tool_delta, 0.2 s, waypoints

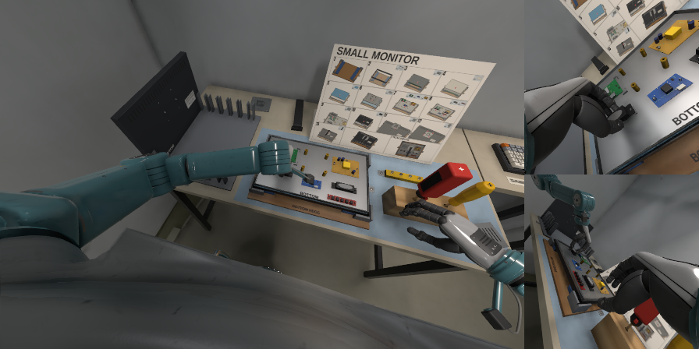R 361 439 137, -28 82 50, -41 -57 71, 34, tips 15 23 125, 21 72 125, 4 71 125. L 68 507 335, 1 100 1, -25 1 -97, 17, tips 15 -30 124, 22 -61 125, 4 -62 125. Base. Head 16 58. Camera 563, 0 85 53, 100 0 0

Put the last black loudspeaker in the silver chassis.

R500500500500500500501t500499500m500500500 L501500506501500499485t502485495i499512496m500505498 B500500500
